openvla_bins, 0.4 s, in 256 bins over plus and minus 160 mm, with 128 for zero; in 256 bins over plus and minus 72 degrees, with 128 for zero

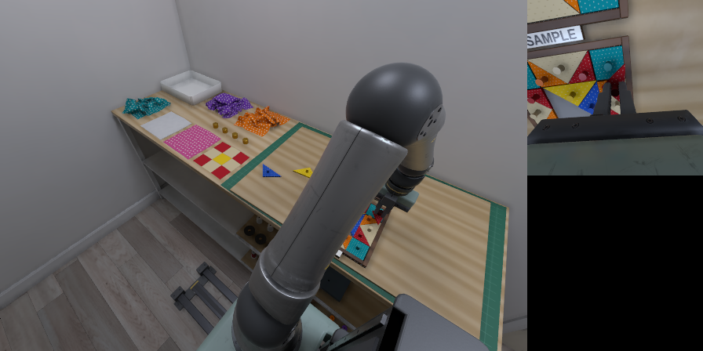R 377 117 714, 1 69 73, 76 47 -45, 12. Base. Camera 1486, 0 -69 -72

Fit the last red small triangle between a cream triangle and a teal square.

50 134 123 128 153 156 0 128 128 128
